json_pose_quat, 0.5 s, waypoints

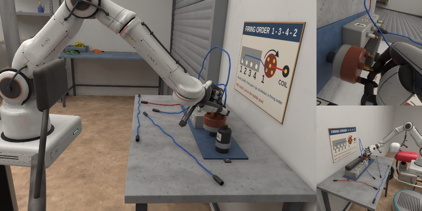R 787 218 131, 85 27 -45, -30 95 2, 0, tips 24 51 154, 26 80 157, 9 64 88, -14 61 79, -31 59 72. Base. Camera 582 -747 474, -7 94 -33, 99 9 4
{"arm": {"position": [0.787, 0.218, 0.131], "rotation": [0.519, -0.124, 0.841, 0.087], "gripper": 0.000, "thumb": [0.024, 0.051, 0.154], "index": [0.026, 0.080, 0.157], "middle": [0.009, 0.064, 0.088], "ring": [-0.014, 0.061, 0.079], "little": [-0.031, 0.059, 0.072]}, "base": [0.000, 0.000, 0.000]}

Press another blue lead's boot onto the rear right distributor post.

{"arm": {"position": [0.787, 0.218, 0.130], "rotation": [0.518, -0.124, 0.842, 0.084], "thumb": [0.024, 0.055, 0.152], "index": [0.027, 0.076, 0.155], "little": [-0.031, 0.060, 0.071]}}
